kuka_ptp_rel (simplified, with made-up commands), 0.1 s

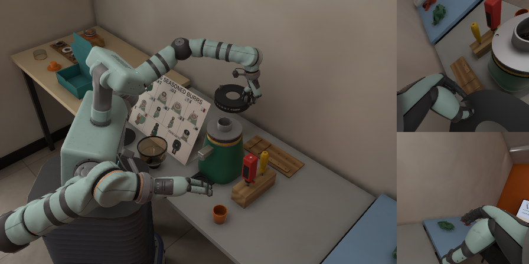R joints 88 137 -43 107 152 -63 44, 396 -403 524, 43 45 -78, 90 -21 37, 75, tips 13 -5 105, 18 83 106, 3 84 106. L joints 116 68 -99 67 144 -95 16, 599 326 254, -38 24 -90, -75 48 45, 9, tips 13 -24 104, 14 -55 105, 5 -37 53. Torso joints 173. Base. Camera 424 -966 1193, -2 75 -66, 100 3 1

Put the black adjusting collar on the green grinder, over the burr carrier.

L: PTP_REL {A1 2.13, A2 -2.14, A3 -0.48, A4 -1.03, A5 1.61, A6 -1.84, A7 3.00}
L: GRIP(0.0)
